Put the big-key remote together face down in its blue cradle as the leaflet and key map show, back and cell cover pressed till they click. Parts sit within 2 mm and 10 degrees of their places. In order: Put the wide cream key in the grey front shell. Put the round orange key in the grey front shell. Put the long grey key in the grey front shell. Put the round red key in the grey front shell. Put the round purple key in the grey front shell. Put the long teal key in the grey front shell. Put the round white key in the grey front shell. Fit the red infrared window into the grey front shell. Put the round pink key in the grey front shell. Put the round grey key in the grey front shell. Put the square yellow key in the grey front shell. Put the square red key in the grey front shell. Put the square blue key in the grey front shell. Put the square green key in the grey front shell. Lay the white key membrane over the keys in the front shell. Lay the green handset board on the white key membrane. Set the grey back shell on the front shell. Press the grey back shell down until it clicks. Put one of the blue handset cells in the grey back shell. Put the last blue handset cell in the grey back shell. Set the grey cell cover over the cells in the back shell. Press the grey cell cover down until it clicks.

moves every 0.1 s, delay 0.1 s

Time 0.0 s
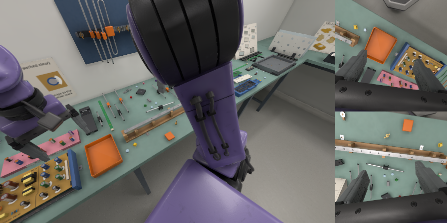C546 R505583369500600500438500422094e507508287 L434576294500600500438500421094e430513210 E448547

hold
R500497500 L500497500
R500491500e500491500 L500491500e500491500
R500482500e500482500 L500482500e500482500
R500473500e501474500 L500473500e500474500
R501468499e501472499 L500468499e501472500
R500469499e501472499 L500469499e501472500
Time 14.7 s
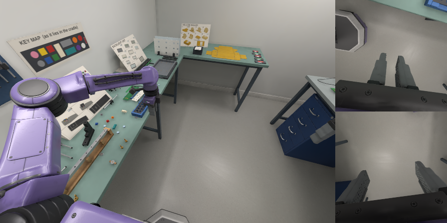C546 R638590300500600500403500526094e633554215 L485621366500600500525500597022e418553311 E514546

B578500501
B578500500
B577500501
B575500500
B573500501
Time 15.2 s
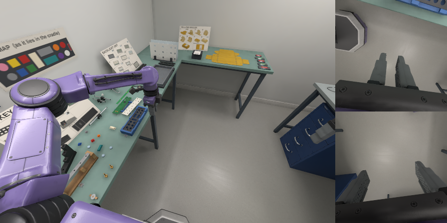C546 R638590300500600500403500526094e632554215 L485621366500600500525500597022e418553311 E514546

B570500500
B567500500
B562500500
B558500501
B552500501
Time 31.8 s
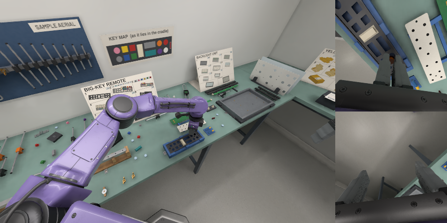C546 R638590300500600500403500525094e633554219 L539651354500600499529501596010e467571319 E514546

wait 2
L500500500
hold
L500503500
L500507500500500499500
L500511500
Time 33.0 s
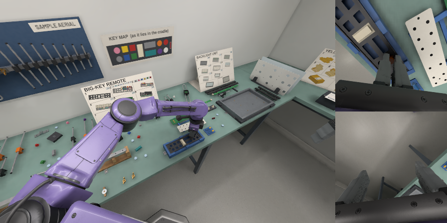C546 R638590300500600500403500525094e633554219 L540657354500600500529500596010e469574319 E514546

L500505500
hold
hold
hold
L500500500500500500510
L500500500500500500505
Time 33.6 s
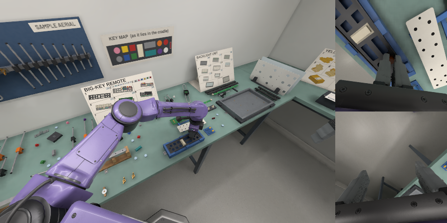C546 R638590300500600500403500525094e633554219 L540658354500600500529500596010e469575318 E514546

hold
hold
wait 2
L499494499
L499487499
L499478500
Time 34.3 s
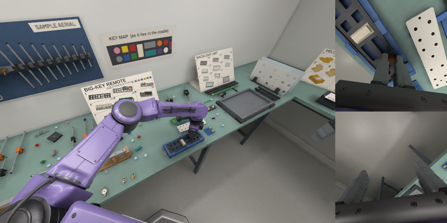C546 R638590300500600500403500525094e633554219 L540658354500600500529500596015e469575318 E514546

L497473500
L483476498499501500500e478485506
L465480495499502500507
L444484493500504500500
L431483491500505500500e428475505
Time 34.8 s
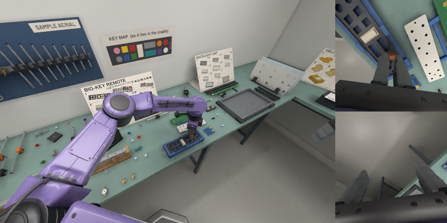C546 R638590300499600500403499525094e633554219 L535649353500600500530500595018e462568320 E514546

L424483489500505500500e424479500
L422483488499506500500e422483493
L422485488499506501500e423486486
L421487488499507501500e425491480
L421489488499507501500e426497474
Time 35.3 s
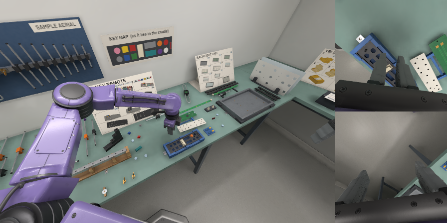C546 R638590300499600500403500525094e634554219 L506642350501600500537499593022e432560320 E514546

L421490489499508501500e428501468
L421490489499508501500e430506462
L421490489499509501500
L421490488499509501500
L421491488500509501500
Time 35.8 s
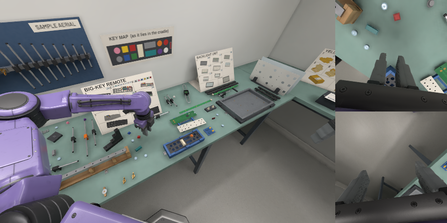C546 R638590300499600500403500525094e634554219 L473637345501600500547500588022e401560307 E514546

L420491488500509501500
L420492489500509501500
L420493489499509501500
L421494489499509501500
L420497488499509501500
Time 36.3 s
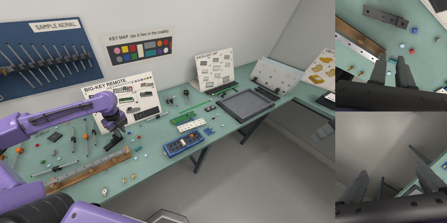C546 R638590300499600500403500525094e634554219 L440633341501600501558499581022e380570283 E514546

L420499488499509501500
L420502488499509501500e491530450
L420504489499508501500e496526457
L421511489500508501500e499523461
L422518489500508501500e502524467
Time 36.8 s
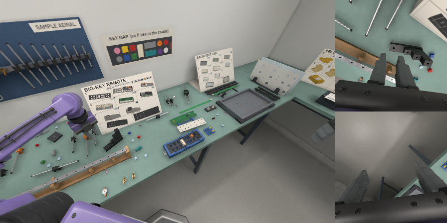C546 R638590300499600500403500525094e634554219 L408633337501600500568499573022e373585260 E514546

L423525489500507501500
L423527489499507501500
L423528489499506501500
L425528489500506501500
L430527490500505501500
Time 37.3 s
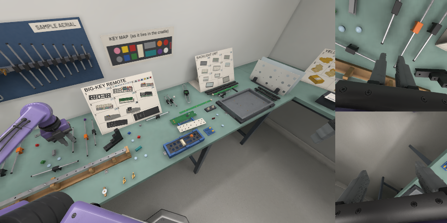C546 R638590300500600500403500525094e634554219 L379640333501600500575499566022e374593249 E514546

L437524490500504501500e503511500
L449519492e503509503
L461514494500502501500
L476508496
hold
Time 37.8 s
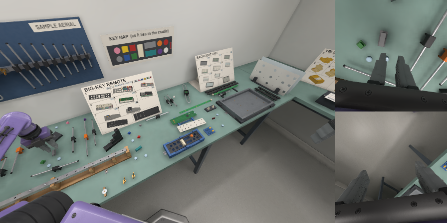C546 R638590300500600500403500525094e634554219 L352651329501600499579499562022e376597249 E514546

hold
hold
hold
L493509502500502501500
L487518504500504501500
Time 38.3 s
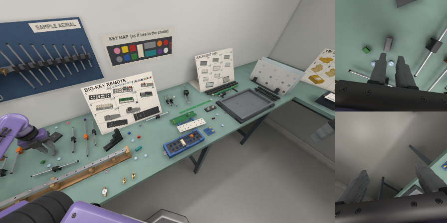C546 R638590300500600500403500525094e634554219 L349652329500600499579500561022e376598249 E514546

L485527505500505500500
L488529505501504500500
L493524503501503500500
L497517501
hold
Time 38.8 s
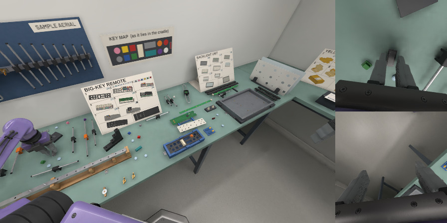C546 R638590300500600500403500525094e634554219 L344662330500600500583500556022e376598253 E514546

hold
hold
hold
L500500500500500500486
hold
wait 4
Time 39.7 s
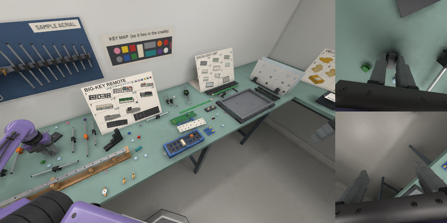C546 R638590300500600500403500525094e634554219 L344663330500600500583500556022e376598253 E514546

hold
hold
L500500500500500500497
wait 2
L500492500e501503499
L500482500
L500469500
L503462500
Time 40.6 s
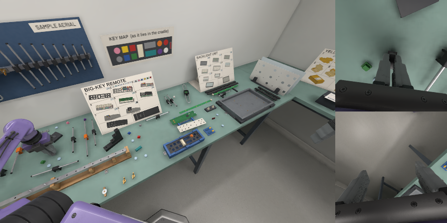C546 R638590300500600500403500525094e634554219 L344661330500600500583500556011e376599253 E514546

L517463501500498500500
L535470503499495500500
L553474506499492500500e499496492
L565474507499490500500
L571472508500488500500
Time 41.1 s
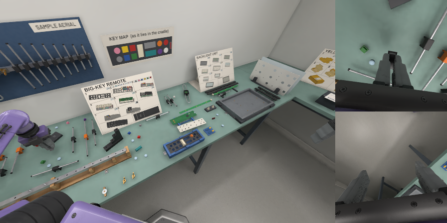C546 R638590300500600500403500525094e634554219 L351649331500600500581500559011e375596250 E514546

L574472508500487500500
L574472508500485499500
L575472508500484499500
L575472508500483499500
L575473508499483499500
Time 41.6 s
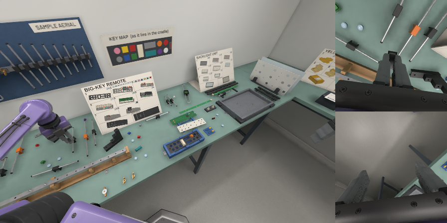C546 R638590300500600500403500525094e634554219 L380637334499600500569500572011e373590251 E514546

L577478508499482499500
L578485508499480499500
L579492508500479499500
L580498508500478499500
L580502509500478499500
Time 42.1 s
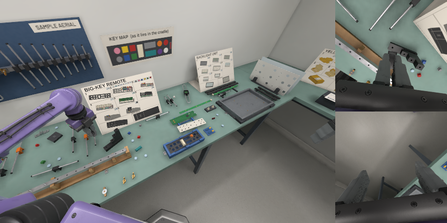C546 R638590300500600500403500525094e634554219 L414627338499600500545501589011e374580265 E514546

L580505509500478499500
L580508509500478499500
L579509508501478499500
L579512508501478499500
L579514508501479498500
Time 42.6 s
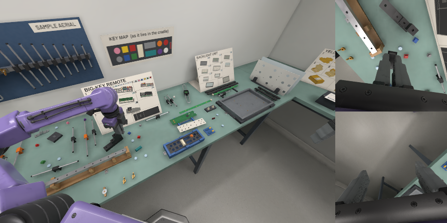C546 R638590300500600500403500525094e634554219 L444629341499600499519501598011e383568288 E514546

L579516509500479498500
L578517509500480499500e561484549
L578518509500481499500e564491544
L578519509501481499500e568497539
L578520509501482499500e571500533
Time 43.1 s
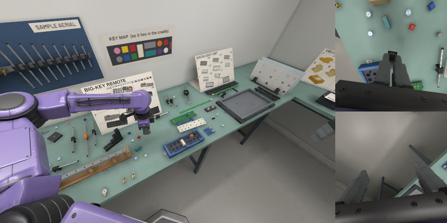C546 R638590300500600500403500525094e634554219 L479635344499600499486501599011e406559310 E514546

L577521509501483499500e573503527
L577522509501485499500e574509521
L575524508501486499500e573515515
L570524508501488499500e570519509
L563522507501490499500e563519503
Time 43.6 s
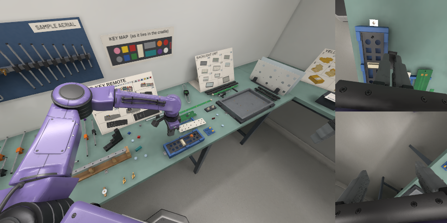C546 R638590300500600500403500525094e633554219 L508643347499600499465501594011e437561321 E514546

L551517506501492499500e551517499
L538513505
L523507504501497499500
hold
L503501501
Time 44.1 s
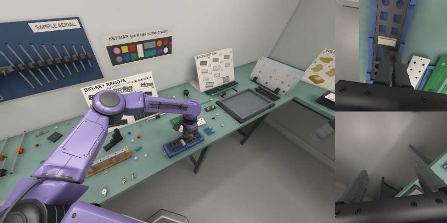C546 R638590300500600500403500525094e633554219 L531651349499600499454501589011e458568321 E514546

hold
hold
hold
L500505500
L499509500
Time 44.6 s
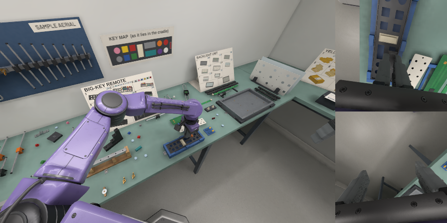C546 R638590300500600500403500525094e633554219 L532652350500600500453500588011e459568321 E514546

L499513500
L499512500501500499500
L499510500
L499508500
L500506500500500500500
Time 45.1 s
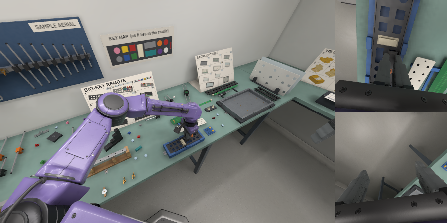C546 R638590300500600500403500525094e633554219 L532656350501600500453500588011e459570321 E514546

L500504500
hold
L500501500
hold
hold
L500500500500500500504
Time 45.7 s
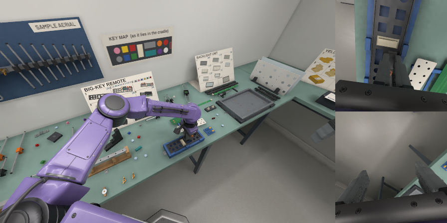C546 R638590300500600500403500525094e633554219 L532658350500600500453500589011e459571321 E514546

hold
hold
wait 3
L499494500
L499487500
L499478500
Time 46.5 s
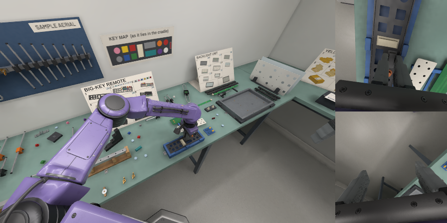C546 R638590300500600500403500525094e633554219 L532658350500600500453500589015e459571321 E514546

L497474499e491486500
L482475499500498500500e477486502
L463481498500496499507
L441484498501494499500
L428484497501492498500e428480495
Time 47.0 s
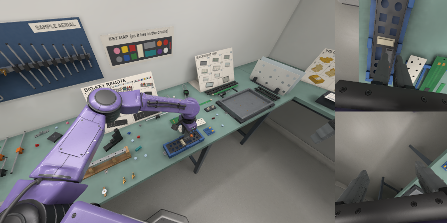C546 R638590300499600500403499525094e633554219 L527648350501600501452500588022e452565322 E514546

L420484496501490498500e422481488
L419484496501488498500e420487481
L418485495501487498500
L418485496501487498500
L418486496501486498500e427499460
